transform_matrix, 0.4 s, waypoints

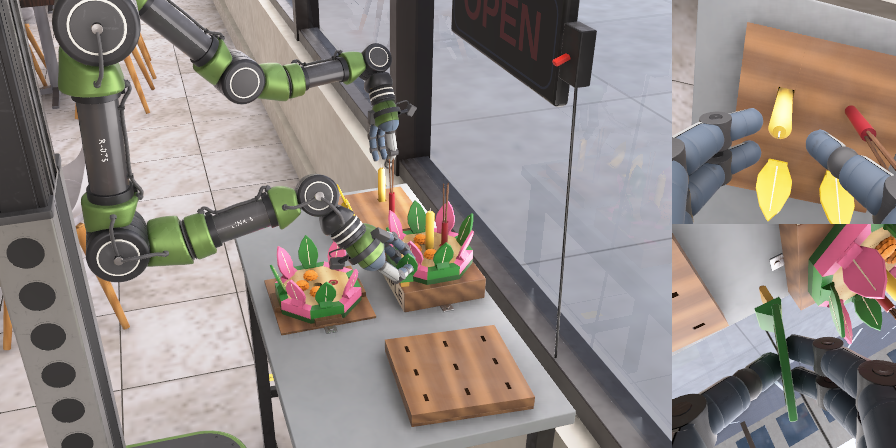R 552 -218 176, 73 27 -63, 3 91 41, 0, tips 0 -9 145, 12 8 147, -12 9 146. L 665 298 146, -1 5 -100, 14 -99 -5, 28, tips 0 23 146, 12 -22 147, -12 -22 147. Base. Camera 159 -1406 986, 19 85 -50, 97 -24 -4
right matrix: -0.684 0.026 0.729 0.552 0.318 0.910 0.266 -0.218 -0.656 0.414 -0.631 0.176; gripper: 0.000; thumb: 0.000 -0.009 0.145; index: 0.012 0.008 0.147; middle: -0.012 0.009 0.146
left matrix: 0.990 0.143 -0.006 0.665 0.143 -0.988 0.050 0.298 0.001 -0.050 -0.999 0.146; gripper: 0.028; thumb: 0.000 0.023 0.146; index: 0.012 -0.022 0.147; middle: -0.012 -0.022 0.147
base: 0.000 0.000 0.000

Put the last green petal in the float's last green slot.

right matrix: -0.708 -0.618 0.342 0.533 -0.247 0.671 0.699 -0.151 -0.662 0.410 -0.627 0.171; thumb: 0.000 0.001 0.141; index: 0.012 0.000 0.143; middle: -0.012 0.002 0.143
left matrix: 0.990 0.143 -0.006 0.665 0.143 -0.988 0.050 0.297 0.002 -0.050 -0.999 0.147; index: 0.012 -0.022 0.146; middle: -0.012 -0.022 0.146
